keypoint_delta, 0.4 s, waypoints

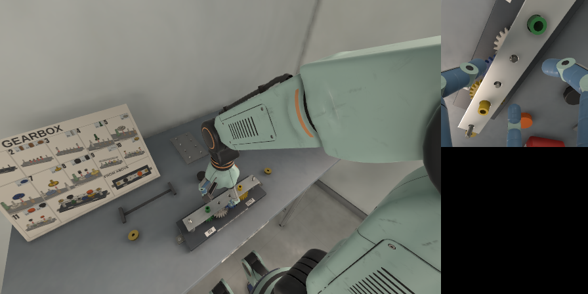R 6 483 289, 0 100 0, -59 0 81, 71, tips 0 -44 147, 38 22 147, -38 22 147. Base. Camera 569, 0 69 72, 100 0 0

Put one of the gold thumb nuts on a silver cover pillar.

R544474533493500528506500473t500514499i487492499m513493499
